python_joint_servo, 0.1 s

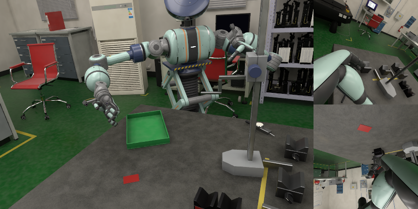R joints 25 87 -32 89 -21 5 -37, 624 -606 248, 90 -26 34, 43 51 -74, 34, tips 15 13 110, 16 80 111, 6 44 74, -10 40 66. L joints 63 34 -44 141 33 -105 134, 496 74 307, 50 -70 -51, -76 -64 14, 96, tips 15 12 123, 21 -106 124, 4 -106 125, -13 -107 122. Torso joints 239. Camera 1410 -604 617, -88 23 -42, 29 95 -9
right.servo_j([0.428, 1.513, -0.564, 1.559, -0.368, 0.087, -0.642])
right.gripper.move(0.034)
right.move_thumb(0.015, 0.013, 0.110)
right.move_index(0.016, 0.080, 0.111)
right.move_middle(0.006, 0.044, 0.074)
right.move_ring(-0.010, 0.040, 0.066)
left.servo_j([1.101, 0.595, -0.771, 2.455, 0.577, -1.835, 2.342])
left.gripper.move(0.096)
left.move_thumb(0.015, 0.012, 0.123)
left.move_index(0.021, -0.106, 0.124)
left.move_middle(0.004, -0.106, 0.125)
left.move_ring(-0.013, -0.107, 0.122)
torso.move(0.239)

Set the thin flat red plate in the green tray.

right.servo_j([0.337, 1.260, -0.361, 1.489, -0.299, -0.067, -0.586])
right.move_ring(-0.010, 0.040, 0.065)
left.servo_j([1.102, 0.596, -0.770, 2.456, 0.579, -1.835, 2.343])
